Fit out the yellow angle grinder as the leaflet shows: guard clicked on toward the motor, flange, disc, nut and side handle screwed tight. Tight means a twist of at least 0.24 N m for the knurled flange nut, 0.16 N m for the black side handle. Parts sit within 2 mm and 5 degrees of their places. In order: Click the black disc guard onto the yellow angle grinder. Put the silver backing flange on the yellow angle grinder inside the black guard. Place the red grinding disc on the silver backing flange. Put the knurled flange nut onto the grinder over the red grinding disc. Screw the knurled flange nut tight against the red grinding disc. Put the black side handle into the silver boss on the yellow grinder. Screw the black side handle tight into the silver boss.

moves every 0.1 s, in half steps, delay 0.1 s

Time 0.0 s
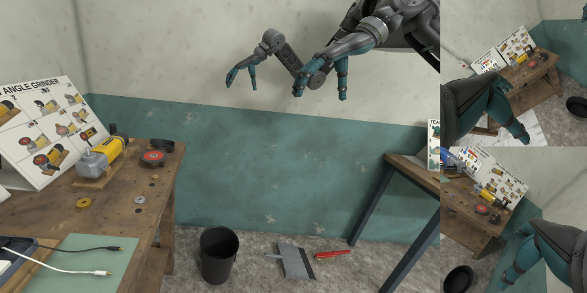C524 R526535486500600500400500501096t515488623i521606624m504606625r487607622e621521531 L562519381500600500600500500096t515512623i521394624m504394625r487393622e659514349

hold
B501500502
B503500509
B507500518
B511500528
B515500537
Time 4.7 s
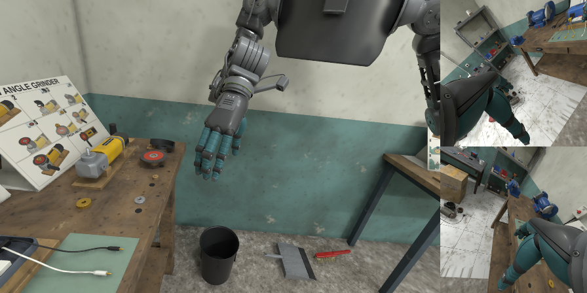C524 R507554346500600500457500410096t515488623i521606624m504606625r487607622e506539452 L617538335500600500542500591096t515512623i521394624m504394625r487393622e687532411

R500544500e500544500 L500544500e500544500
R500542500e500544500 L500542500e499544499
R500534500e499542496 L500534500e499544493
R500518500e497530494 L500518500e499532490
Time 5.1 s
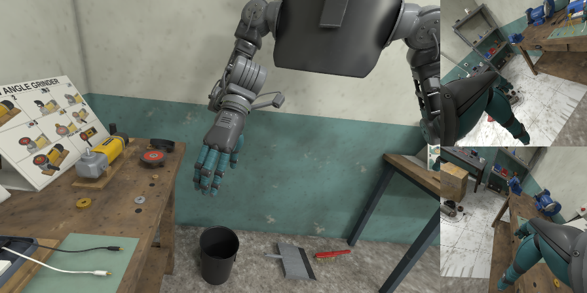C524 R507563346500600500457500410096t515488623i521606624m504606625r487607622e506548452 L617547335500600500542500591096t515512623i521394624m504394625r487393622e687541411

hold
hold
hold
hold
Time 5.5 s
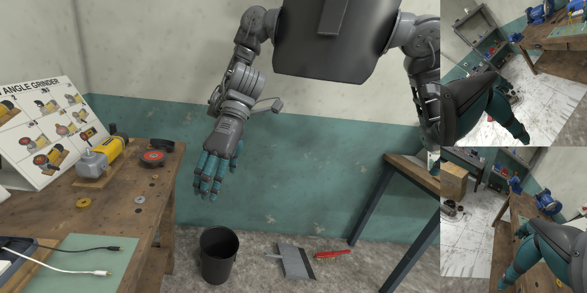C524 R507565346500600500457500410096t515488623i521606624m504606625r487607622e506552451 L617549335500600500542500591096t515512623i521394624m504394625r487393622e687545409

hold
R500466500t500501500i500499500r500498500e488492487 L466510502500506500500
R498434507500502500500t500507502i500496501m500498500e478486477 L428520504500514500500
R482420533499516501500t500502501i500498501e480490494 L395524513500520500500
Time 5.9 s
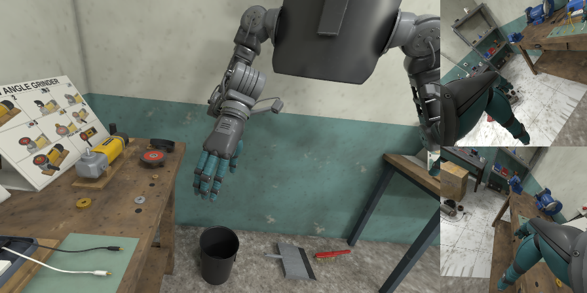C524 R507564347500600501457501410096t515488623i521605624m504606625r487606622e505551451 L615550335500600500544500590096t515512623i521394624m504394625r487393622e686545408

R466438567497534503500t500499500i500501500 L384524525500522500500
R455466599498548504500i500501500 L383522538500524500500
R446488610497554506500 L384520542499524501500
R445500614496556504500 L385518541499524501500
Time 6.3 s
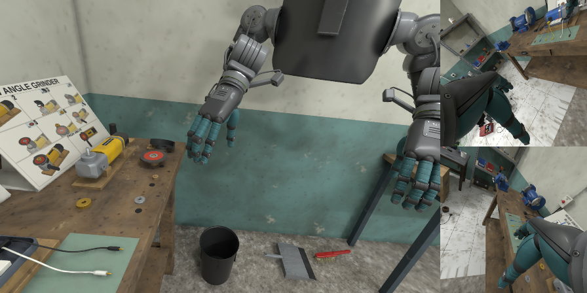C524 R501551358498600499440498420096t515490624i521604625m504605625r487605622e502551454 L593554340500600500556500583096t515512623i521394624m504394625r487393622e676549400

R442504614496558504500 L385518541501524501500
R438514595496558504500 L384520537501524501500
R431526575496558504500 L381520534500524500500
R429540571494556503500e512504560 L381522534500524500500
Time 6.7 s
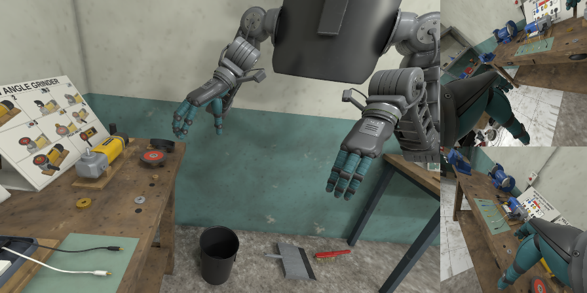C524 R489551379494600496414493450096t515489623i521604625m504605625r487605622e504554470 L569558348500600500569500572096t515512623i521394624m504394625r487393622e661552394

R429548577494556503500e516502567 L383522533499524501500
R432556588493554504500e524502576 L381524534500524503500
R436562595493554504500e532500582 L380522532500524503500e433478448
R441566607491552503500 L380522532501524501500e441458416
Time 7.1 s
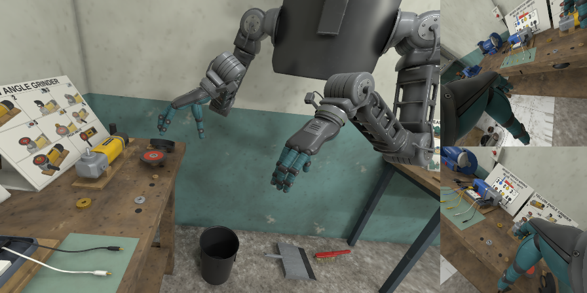C524 R475560395491599494401490487096t515489623i521604625m504605625r487605622e508555483 L545563355500600500581500559096t515512623i521394624m504394625r487393622e644553391

R445564611491550503500 L384522528500524500500e436456428
R450562620491550503500 L384524531501524501500e418470470
R453556626491550503500 L383524535501524501500
R460550627490550501500 L390520531501522501500
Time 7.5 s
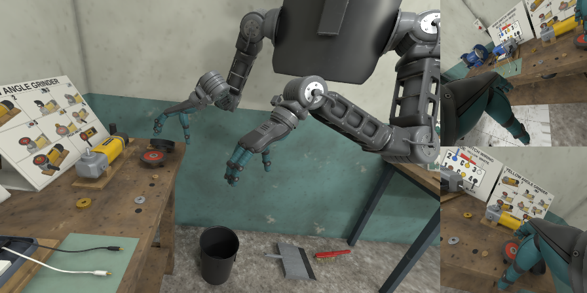C524 R464573417487599492403489523096t515489623i521604625m504605625r487605622e517553501 L521567361501600500590499545096t515512623i521394624m504394625r487393622e629546379

R464544626490548501500e557476562 L403518525500520503500e424470494
R470536626490548501500e545472560 L430514519500514503500e450466481
R473530624490548501500e522464562 L457508510499508501500e471468475
R472532608490546498500e518472546 L481504504e489482483
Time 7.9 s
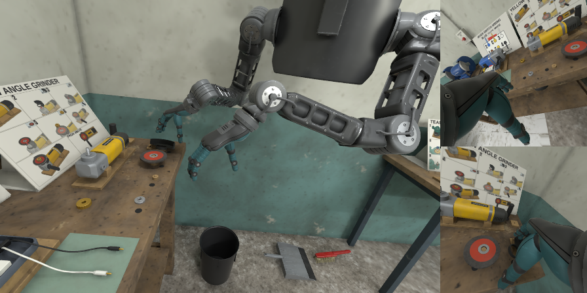C524 R456582443483598490417491555096t515489623i521604625m504605625r487605622e528548514 L501571367500600500595500532096t515512623i521394624m504394625r487393622e613540377

R471536590492540500500e507478531 L496502501501502501500
R477532560494528500500e496484523
R485522536497518500500e491488517
R491510517
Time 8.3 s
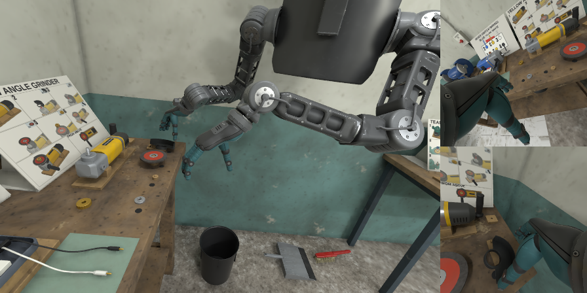C524 R451588462480597488435496576096t515489623i521604625m504605625r487605622e530542522 L499572367500600500595500530096t515512623i521394624m504394625r487393622e612537375

hold
R500500500500500500500
hold
hold
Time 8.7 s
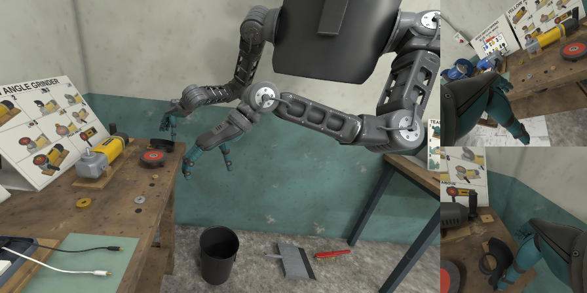C524 R449590464480597488438497578096t515489623i521604625m504605625r487605622e530542523 L499572367500600500595500530096t515512623i521394624m504394625r487393622e612537375

R489506488
R480514478
R470522471
R470526471
R478528479
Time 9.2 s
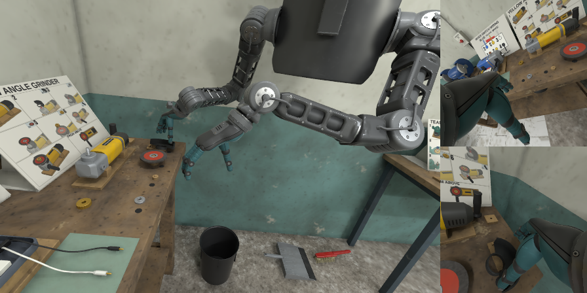C524 R446592460480597488438497578096t515489623i521604625m504605625r487605622e526544519 L499572367500600500595500530096t515512623i521394624m504394625r487393622e612537375

R486526488
R493524496e493504496
R496522498e494502497
R497514497e496500498
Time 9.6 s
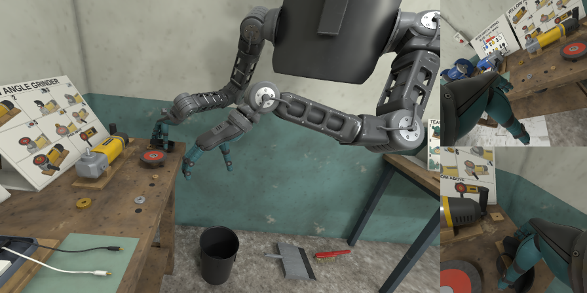C524 R442597457480597489438496578096t515489623i521604625m504605625r487605622e524547515 L499572367500600500595500530096t515512623i521394624m504394625r487393622e612537375

R499510499
hold
hold
hold
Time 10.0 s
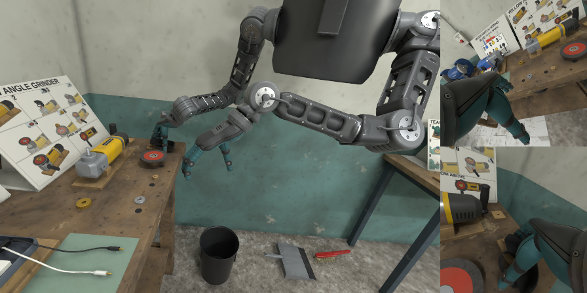C524 R442600457480597489438496578096t515489623i521604625m504605625r487605622e523547515 L499572367500600500595500530096t515512623i521394624m504394625r487393622e612537375

Rt500511501i500488501m500488500r500488500
R500500500500502500500
Rt500513500i500489500m500488500r500489500
Rt500501500i500500499m500495500
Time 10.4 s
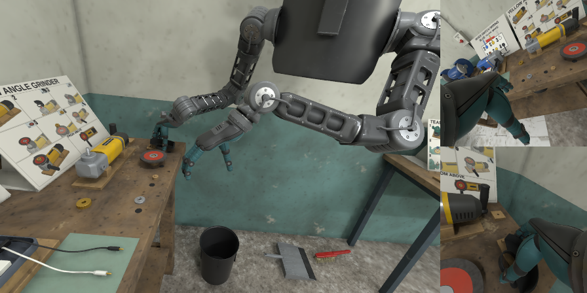C524 R442600457480597489438496579080t515498624i521593626m504594625r488594622e523547515 L499572367500600500595500530096t515512623i521394624m504394625r487393622e612537375

Rt500501500m500499500r500496500
Rt500509501i500498500m500498500
Rt501518501i500493501m500497500
Rt501521501i500490501m500494500
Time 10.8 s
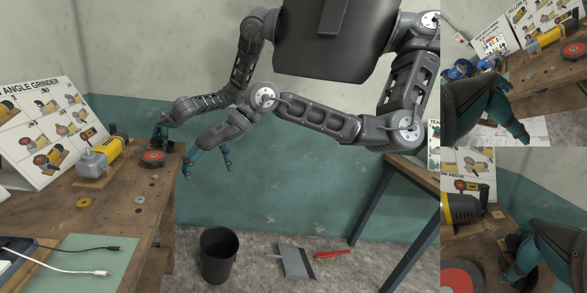C524 R442600457480597489439496579078t515499624i521593625m504593625r488589622e523547515 L499572367500600500595500530096t515512623i521394624m504394625r487393622e612537375

Rr500497500
Rt500520500i499489501m500492500
R501494501
R503484503r500497500
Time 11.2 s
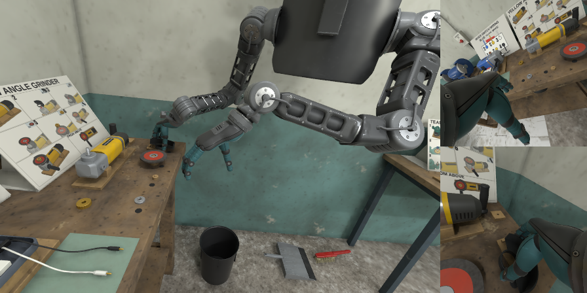C524 R442600457480597489439496579076t516501625i521592626m504592626r487589622e523547515 L499572367500600500595500530096t515512623i521394624m504394625r487393622e612537375

R497470491500498500500
R484454468503496500500
R465440442508492500500e439514461
R452432422511490500500e417514440
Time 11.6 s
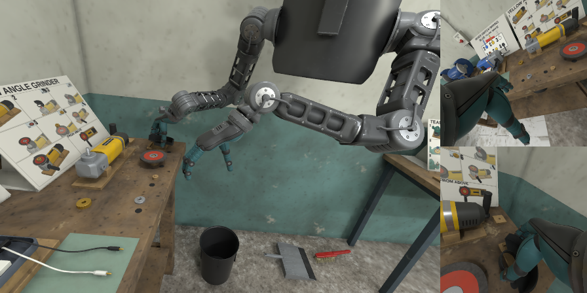C524 R440593453480597489437496578076t516501625i521592626m503592626r487589622e521547514 L499572367500600500595500530096t515512623i521394624m504394625r487393622e612537375

R445432412511490500500e408512424
R444432407510490499500e410504415
R443436406511490498500t499520500i500490500e411496410
R440438406511490498500e416488406
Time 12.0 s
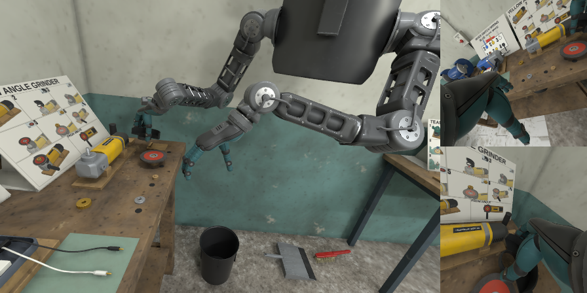C524 R430579436481598496432490572076t516501625i521592626m503592626r487589622e504550500 L499572367500600500595500530096t515512623i521394624m504394625r487393622e612537375

R439448402511488498500e423482402
R439460399513488499500e430476398
R437474394513488499500e440470395
R436486393511488498500
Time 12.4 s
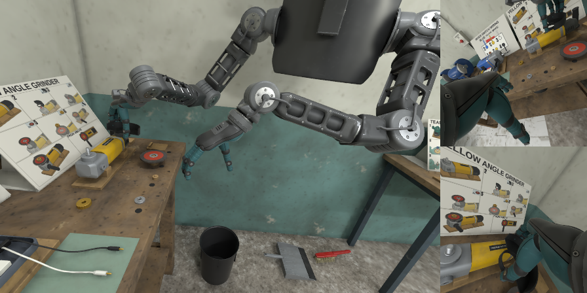C524 R417570416482598504426484566076t515500625i521591625m503592626r487589622e488546480 L499572367500600500595500530096t515512623i521394624m504394625r487393622e612537375

R436496393511486498500
R439506399511486498500
R455516422507490499500
R476530457503494500500
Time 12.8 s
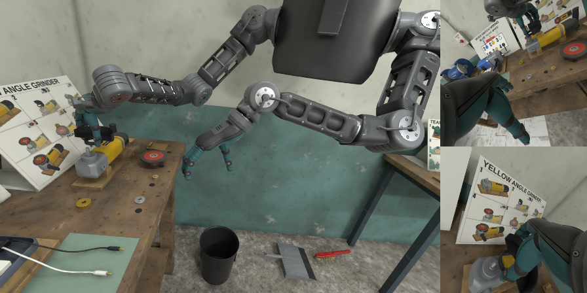C524 R404569396484598511421481558076t515500625i521591625m503592626r487589622e479538457 L499572367500600500595500530096t515512623i521394624m504394625r487393622e612537375

R493536487
R500530500
R501514499
R501506499t498520500i500491501m501494499
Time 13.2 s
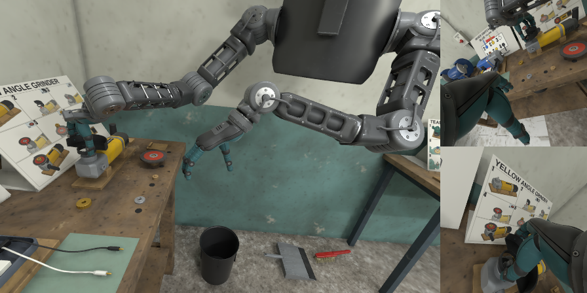C524 R402575393483598511420480556076t515500625i521591625m503592626r487589622e479536451 L499572367500600500595500530096t515512623i521394624m504394625r487393622e612537375

hold
hold
hold
R501504499497500497500
